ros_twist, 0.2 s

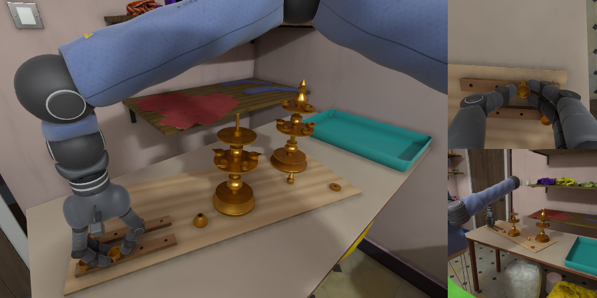R 674 158 43, 0 0 -100, 18 98 0, 19, tips 0 -23 176, 15 19 178, -15 19 178. Camera 282 136 478, 73 -48 -49, -55 -84 2

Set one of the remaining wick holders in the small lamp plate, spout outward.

twist: {linear: {x: -0.001, y: -0.004, z: 0.025}, angular: {x: 0.00, y: 0.00, z: 0.00}}
gripper: {position: 0.003}
thumb: {thumb_x: 0.000, thumb_y: 0.000, thumb_z: 0.000}
index: {index_x: 0.000, index_y: 0.000, index_z: 0.000}
middle: {middle_x: 0.000, middle_y: 0.000, middle_z: 0.000}
